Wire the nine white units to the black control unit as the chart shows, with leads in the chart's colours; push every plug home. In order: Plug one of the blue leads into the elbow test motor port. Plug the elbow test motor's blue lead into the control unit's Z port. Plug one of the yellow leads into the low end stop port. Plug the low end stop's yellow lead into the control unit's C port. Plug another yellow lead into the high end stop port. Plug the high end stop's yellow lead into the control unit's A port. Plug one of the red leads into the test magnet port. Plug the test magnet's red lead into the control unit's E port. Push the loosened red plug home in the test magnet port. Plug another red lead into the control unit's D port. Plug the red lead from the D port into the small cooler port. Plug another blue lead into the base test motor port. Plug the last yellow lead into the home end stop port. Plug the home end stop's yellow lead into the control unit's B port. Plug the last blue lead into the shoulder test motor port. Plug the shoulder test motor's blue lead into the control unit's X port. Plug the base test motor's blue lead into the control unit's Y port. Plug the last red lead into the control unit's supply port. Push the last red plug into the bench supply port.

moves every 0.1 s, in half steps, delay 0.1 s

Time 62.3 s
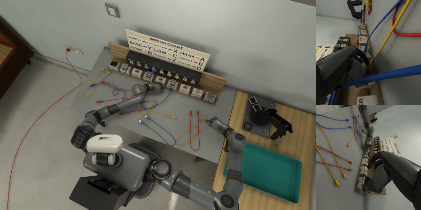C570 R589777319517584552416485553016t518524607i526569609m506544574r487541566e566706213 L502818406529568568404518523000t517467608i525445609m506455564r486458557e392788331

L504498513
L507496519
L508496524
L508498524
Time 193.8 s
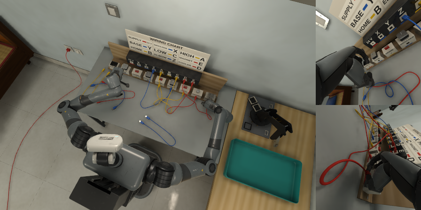C570 R594816365518582555414486549000t516533608i525555610m506545563r486543556e566767252 L433774400481598510486508401016t517476608i526431609m506456574r487460566e360761338

hold
hold
R500504502502502500500
R501508504504504501500
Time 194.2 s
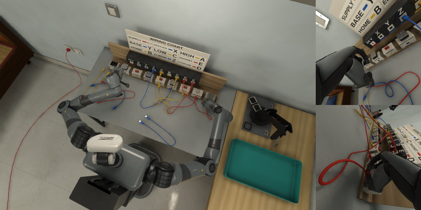C570 R594816365518582555414486549001t516533608i525555610m506545563r486543556e566767252 L433774400481598510486508401016t517476608i526431609m506456574r487460566e360761338

R501512504506506499500
R501512506506506499500
R501508506
R503502509
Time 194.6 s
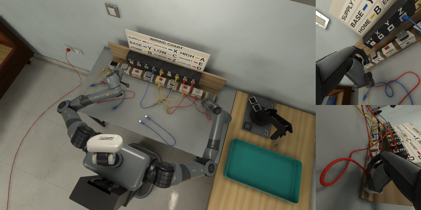C570 R594818367521579557416484552001t516533608i525555610m506545563r486543556e565769252 L433774400481598510486508401016t517476608i526431609m506456574r487460566e360761338

R502498511
R504498511502500498500
R505500509507500497500
R503498507511500496500
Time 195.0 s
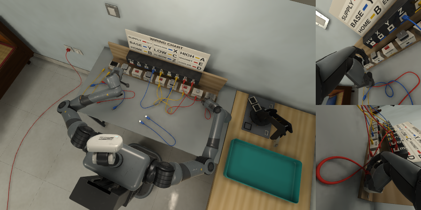C570 R595818369521579558416484552001t516533608i525555610m506545563r486543556e565769254 L433774400481598510486508401016t517476608i526431609m506456574r487460566e360761338

R501498504516500493500t502510496i499490494
R501498504520500491500t502512495i499489493
R502498502517500493500t503513494i499487492
R502496502511500496500t503515493i499485491
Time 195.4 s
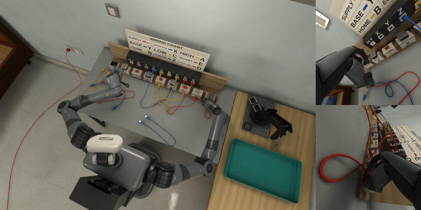C570 R595818369524570567415483550001t517533608i525556610m506545563r486543556e563773251 L433774400481598510486508401016t517476608i526431609m506456574r487460566e360761338

R502496502506500499500t503517491i499484489
Rt504518491i499483488
hold
hold
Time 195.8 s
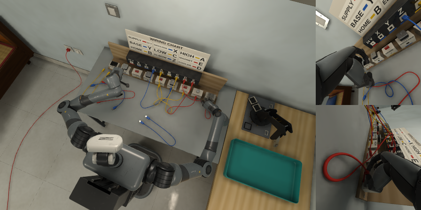C570 R595818369525568569415481549000t517533608i525556610m506545563r486543556e562773251 L433774400481598510486508401016t517476608i526431609m506456574r487460566e360761338

R502494502
R504492503
hold
hold
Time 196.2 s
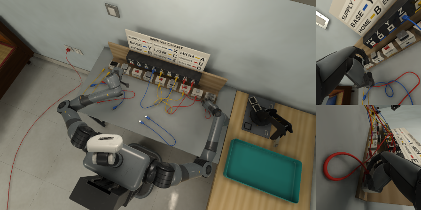C570 R595818369525568569415481549000t517534608i525556610m506545563r486543556e562773251 L433774400481598510486508401016t517476608i526431609m506456574r487460566e360761338

hold
R503494507
R506494511
R507496516
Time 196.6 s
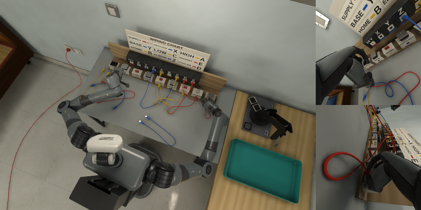C570 R595817370525568569415481549000t517533608i525556610m506545563r486543556e562773252 L433774400481598510486508401016t517476608i526431609m506456574r487460566e360761338

R509496518
R509496518
R508496514
hold
